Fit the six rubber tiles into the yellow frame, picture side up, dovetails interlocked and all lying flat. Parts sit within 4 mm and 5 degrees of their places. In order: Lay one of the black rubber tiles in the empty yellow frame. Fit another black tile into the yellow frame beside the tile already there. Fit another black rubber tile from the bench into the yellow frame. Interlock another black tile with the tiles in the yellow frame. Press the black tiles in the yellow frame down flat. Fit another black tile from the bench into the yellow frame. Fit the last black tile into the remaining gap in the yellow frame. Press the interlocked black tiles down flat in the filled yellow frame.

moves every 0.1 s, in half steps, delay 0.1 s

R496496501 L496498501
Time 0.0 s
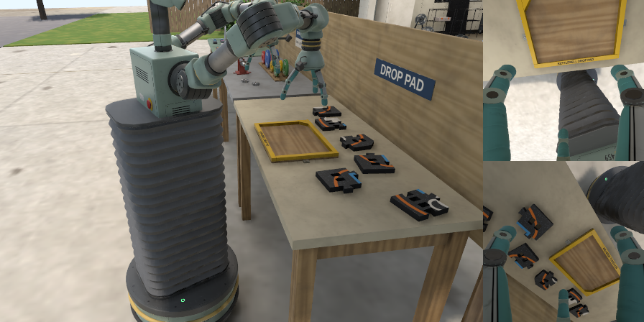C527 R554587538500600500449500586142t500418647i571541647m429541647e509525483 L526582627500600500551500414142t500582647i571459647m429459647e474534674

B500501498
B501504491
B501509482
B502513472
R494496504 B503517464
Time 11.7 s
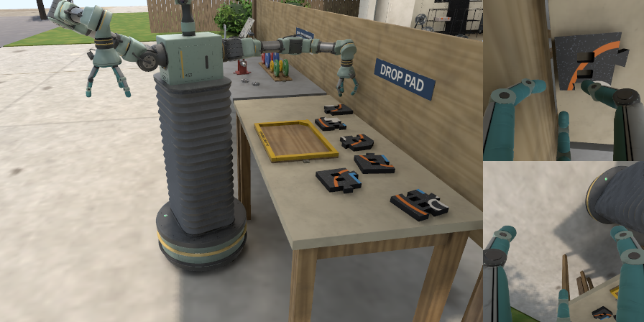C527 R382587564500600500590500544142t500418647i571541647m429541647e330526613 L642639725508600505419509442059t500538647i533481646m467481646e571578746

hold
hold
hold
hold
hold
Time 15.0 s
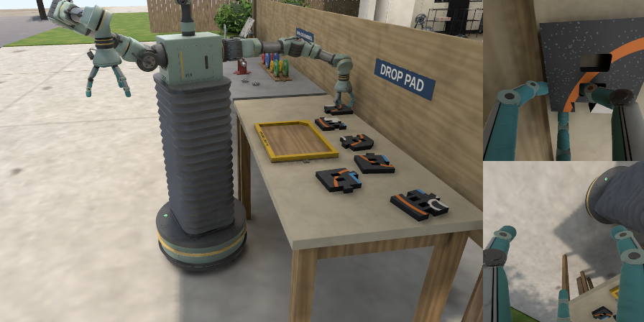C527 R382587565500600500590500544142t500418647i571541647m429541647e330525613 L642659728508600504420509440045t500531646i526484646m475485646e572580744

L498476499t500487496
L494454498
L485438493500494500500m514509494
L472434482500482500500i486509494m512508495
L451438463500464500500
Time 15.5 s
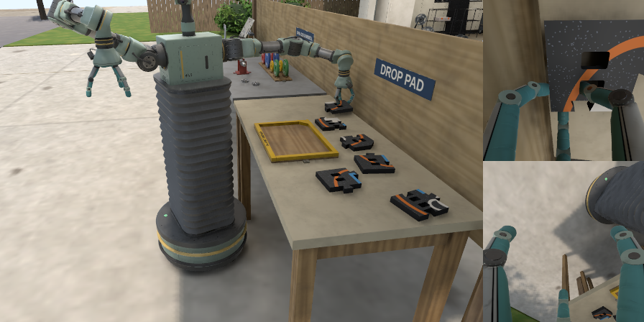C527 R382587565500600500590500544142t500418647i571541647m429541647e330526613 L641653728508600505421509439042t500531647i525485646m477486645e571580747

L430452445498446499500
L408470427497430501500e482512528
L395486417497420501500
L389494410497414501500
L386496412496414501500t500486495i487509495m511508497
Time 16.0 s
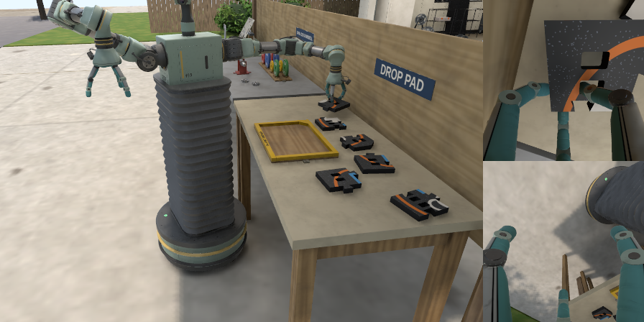C527 R382587565500600500590500544142t500418647i571541647m429541647e330526613 L622644712505600507461509408042t500531647i524485645m477486645e567581754

L387496410496412501500
L387496410496412501500e511502480
L387496410496412501500e516502472
L388496412496412501500e518500466
L390496413496414501500
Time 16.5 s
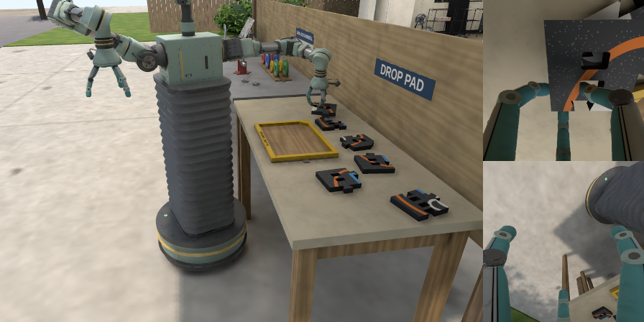C527 R382587565500600500590500544142t500418647i571541647m429541647e330526613 L596645691501600507530507405042t500531647i525485646m477486646e568582752

L393496416496416499500
L395496417496418499500
L396496419496418499500
L396496419496418499500
Re503500497 L397496417499418497500e530480404
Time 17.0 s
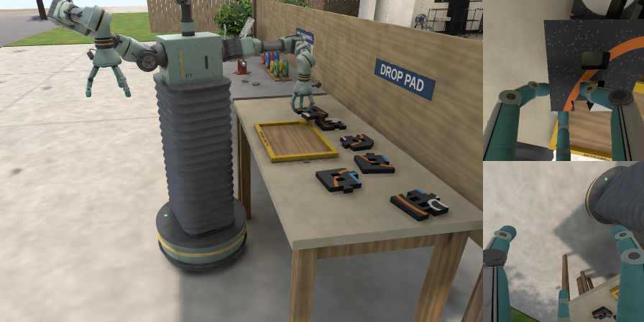C527 R382587565500600500590500544142t500418647i571541647m429541647e330525613 L571645671498600505583505444042t500531647i525485646m477486646e574577740

L393496416499416497500e528492389
L392498413499416497500
L392498413497414497500
L392500413499414497500t500485494i488509495m510509495
L394504418499416497500
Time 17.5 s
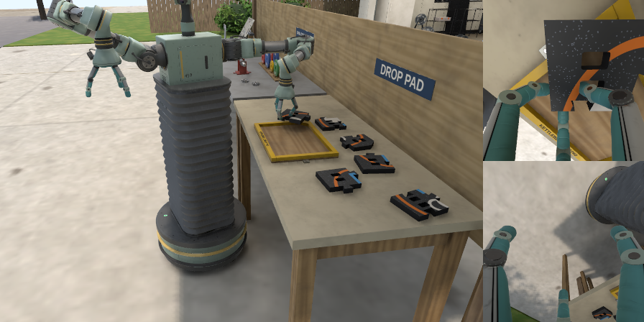C527 R382587565500600500590500544142t500418647i571541647m429541647e330525613 L546645650498600503600502507042t500531647i525485646m477486646e580574714

L404510426498424499500
L423516441498438499500e485520394
L448520460500456500500
L470516477501474498500
L488508492
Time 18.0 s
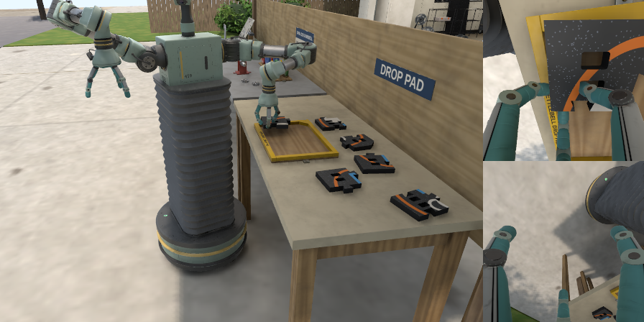C527 R382587564500600500590500544142t500418647i571541647m429541647e330526613 L528649635497600501584502555042t500531646i525485646m477486645e578579686

L497500501500496500500
hold
L501496503
hold
L502496501501500498500
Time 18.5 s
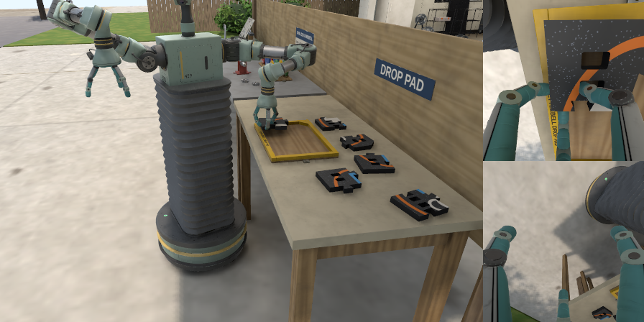C527 R382587565500600500590500544142t500418647i571541647m429541647e330526613 L527650635497600501582502557042t500531646i525485646m477486645e577580684

L504494499501496496500
L508494501504494495500
L506500500504494495500
L504506501i489510495m509509496
L501508503
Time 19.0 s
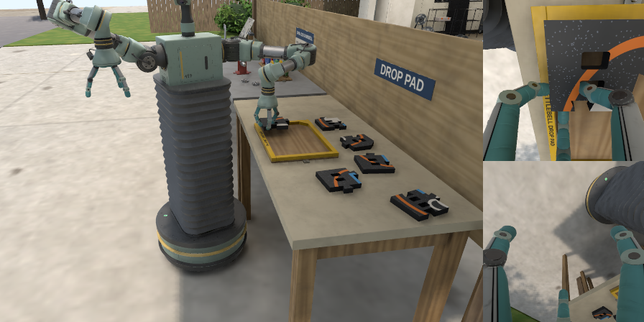C527 R382587565500600500590500544142t500418647i571541647m429541647e330526613 L528650634499600502580499560042t500531646i525485646m477486645e577579683

L501510503
L501510503
L499512502
L499510502500500500500
L499508502499500502500
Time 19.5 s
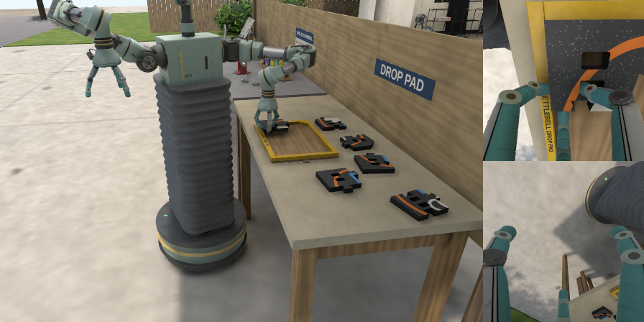C527 R382587565500600500590500544142t500418647i571541647m429541647e330526613 L528653634500600502580499560042t500531646i525486646m476487645e577581683

L501506503
hold
L501500503
L501502503500500500500t500492497i494505498m505504498
Lt500499500i500500501m501500500
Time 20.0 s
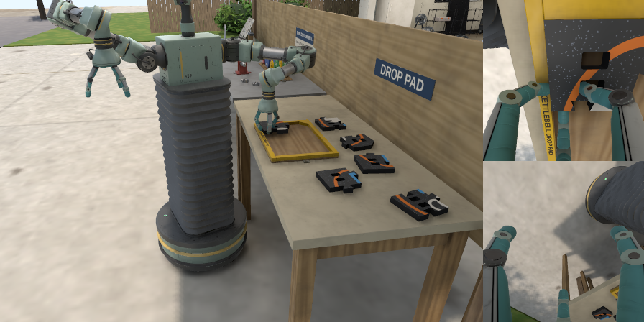C527 R382587565500600500590500544142t500418647i571541647m429541647e330526613 L528655634498600502580500560042t500531646i525486645m476487645e577583684

L501494503t500501500i501499500m499499500
L499482502t500502500i503499500m498499500
L503472505501494498500t500503500i504498500m497498500
L507466511499486497500m496498500
L520470521499476497500t500501500i503498501m496498501
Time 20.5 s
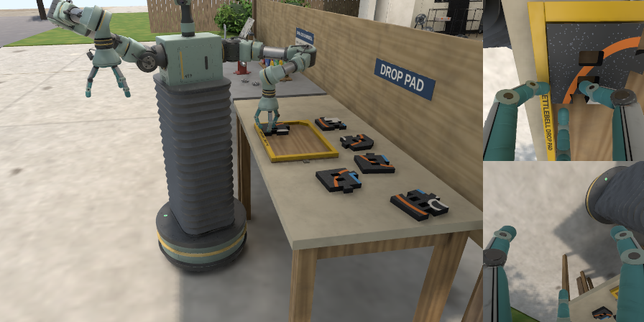C527 R382587564500600500590500544142t500418647i571541647m429541647e330526613 L529652635498600502578500562049t500535647i528484646m474485646e577581684

L534478532499472497500m497498501
L545488542499470497500m497498501
L547496543499470497500i501499500
L537506534498472499500
L521516520498480499500
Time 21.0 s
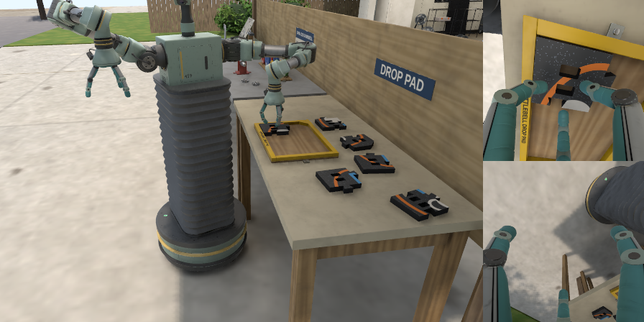C527 R382587565500600500590500544142t500418647i571541647m429541647e330526613 L537649642500600501562500578055t500536647i530482647m469482647e579580696

L508524507
L501524503501496498500
L499520502
L499516504
L499512504
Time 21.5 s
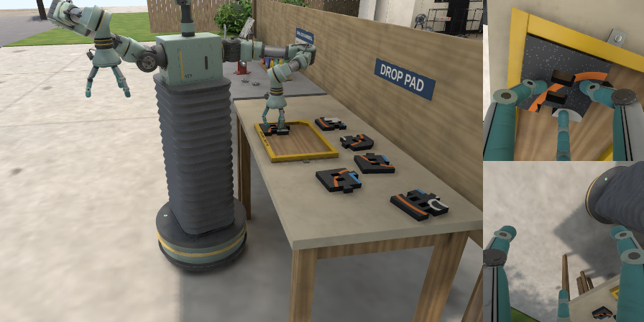C527 R382587564500600500590500544142t500418647i571541647m429541647e330526613 L539653643501600500557500582055t500536647i531482646m469482646e580582700

hold
Lt500501500i501500501
hold
hold
L501496504t500503500i503498501m498498500
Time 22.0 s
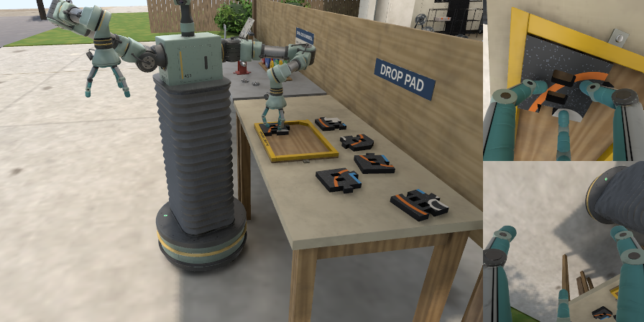C527 R381587565500600500590500544142t500418647i571541647m429541647e330526613 L539654643501600500557500582055t500536647i531482646m469483646e579583700

L503484503i504498502m497498501e501486498
L511472504500502500500m497498501
L526464504497504501500i501499500m499499500
L553466511497510501500t500499500i499500499
L579474516497514503500m501501500
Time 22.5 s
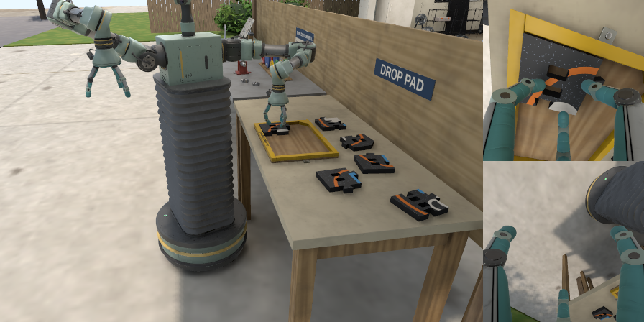C527 R382587564500600500590500544142t500418647i571541647m429541647e330526613 L542649644500600499558500581061t500539647i534481647m467480647e580580702

L608484519497518503500
L624492520497520503500
L630496520497522503500
L630496520497522503500
L630498520497524503500
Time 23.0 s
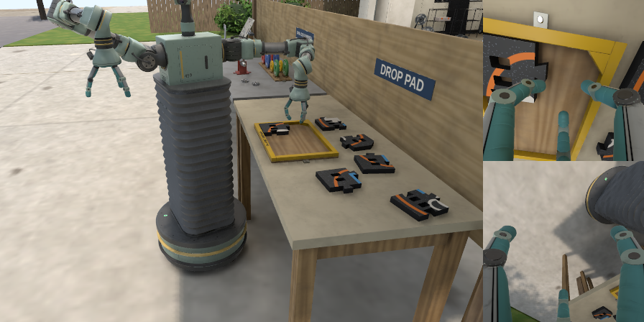C527 R382587565500600500590500544142t500418647i571541647m429541647e330526613 L569647648496600498570504572059t500538647i533481647m467481647e579577717

L628500520497524503500
L618504520497522503500
L604508518497518503500e502496488
L576512513497514501500
L548514508
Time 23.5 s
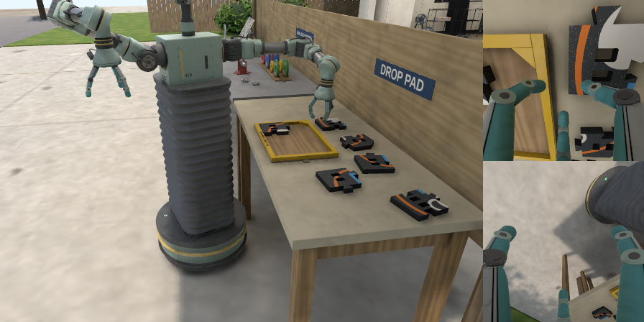C527 R382587565500600500590500544142t500418647i571541647m429541647e330526613 L597648652492600496580509559059t500538647i533481647m467481647e579577721

L522510505
hold
hold
hold
L497508503498502499500
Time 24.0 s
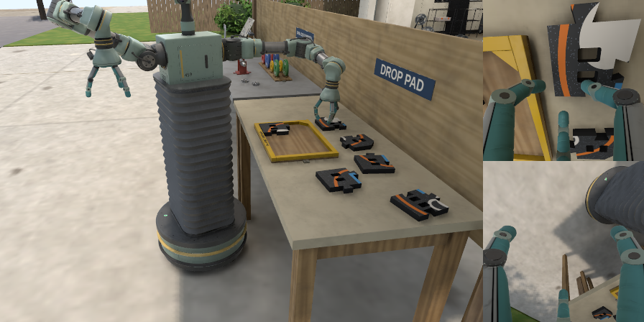C527 R382587565500600500590500544142t500418647i571541647m429541647e330525613 L601650652492600496582509557059t500538647i533481647m467481647e579577719

L496518505
L496528505
L499528504
L499528502
L500522500t500496500i496502500m504502500
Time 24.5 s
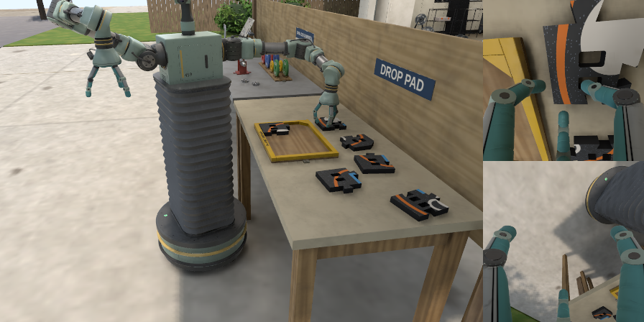C527 R382587565500600500590500544142t500418647i571541647m429541647e330525613 L601655653492600495582509556059t500538647i533481647m467481647e579579719

L497516501t500495500i496503500m505503500
L497508501t500495500i496503500m505503500
L497504501t500495500i496503500m505503500
L497502501t500495500i496502500m505503500
Lt500501500i499500500m502501500
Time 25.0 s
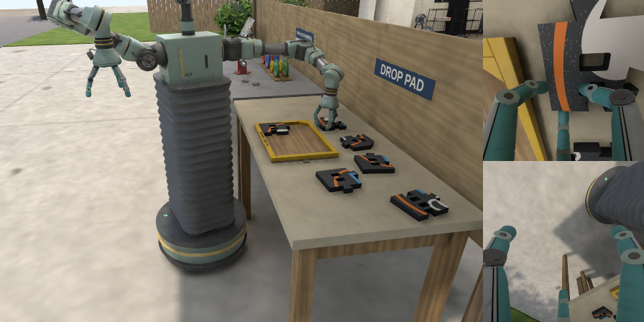C527 R382587565500600500590500544142t500418647i571541647m429541647e330525613 L601659653492600495582509556048t500532647i528484647m473485647e579580718

Lt500495499i494504498m506504498
Lt500490496i487508495m512508494
Lt500485495i483511493m517510492
hold
L499494502t500487496
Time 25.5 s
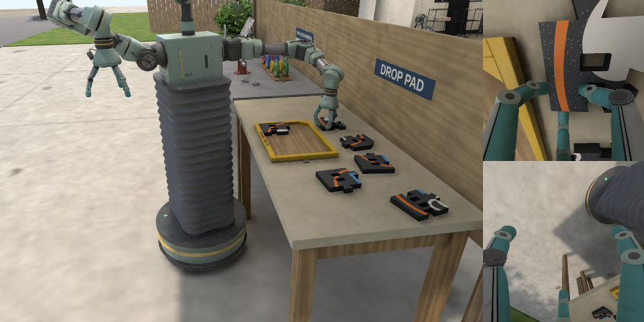C527 R382587565500600500590500544142t500418647i571541647m429541647e330525613 L601659653492600495582509556044t500530646i526484646m476485646e579580718

L499476502i485510494
L496454499m515510494
L487436494
L472432482501500498500t500486495m511509495
L446440465
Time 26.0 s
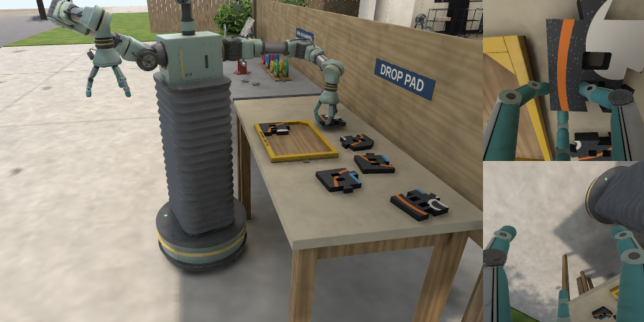C527 R382587565500600500590500544142t500418647i571541647m429541647e330525613 L600651652492600495582509556042t500531647i526486646m478486645e579578719

L423454447503498497500
Re505500497 L401472431e506488443
L385486422505498497500i487509494m510510496e504490423
L378492417e502494410
L376494417503500497500
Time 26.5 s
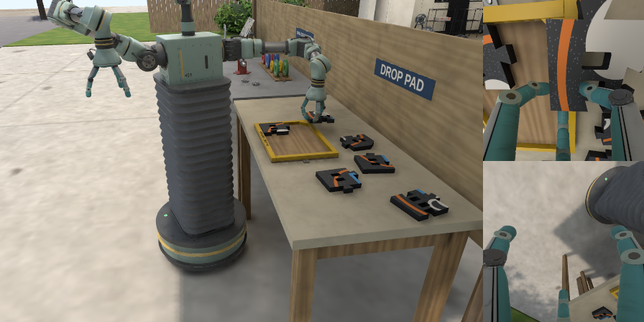C527 R382587565500600500590500544142t500418647i571541647m429541647e330525613 L579644637494600497582507557042t500531647i525486646m477486645e580576711

L376494417503500499500
L376496417503498499500
L378500417503498497500
L380504418503498497500
L388508425i488510495m510511496
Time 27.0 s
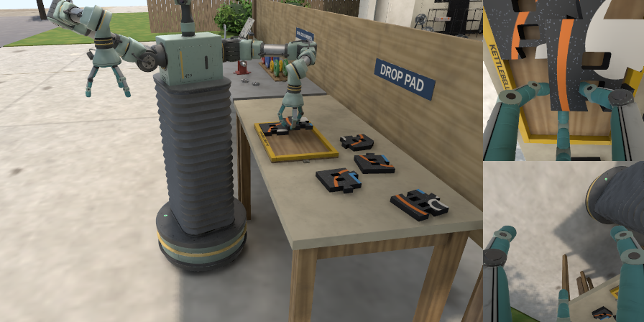C527 R382587565500600500590500544142t500418647i571541647m429541647e330526613 L551645617496600499581504558042t500531647i525486646m477487646e578576687

L403512436503498499500
L429518453
L455518470e475510448
L478514489
hold
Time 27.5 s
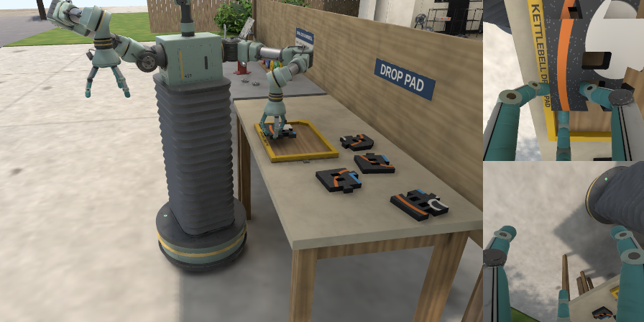C527 R382587564500600500590500544142t500418647i571541647m429541647e330526614 L532649605497600501581502559042t500532647i525486646m477487646e570580666

hold
hold
Li489510495m509511495
L499496502503500499500
hold
L499498502
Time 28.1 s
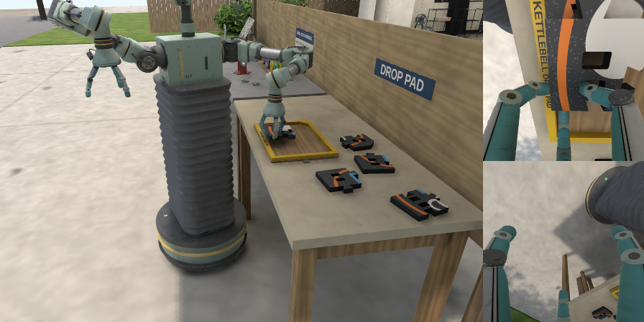C527 R382587565500600500590500544142t500418647i571541647m429541647e330526614 L532650605497600500581502559042t500532647i525487646m477488646e570580665

L502502501503496499500
L502506501
L501508503
L501510503500498500500i490510495m508510496
L499510502
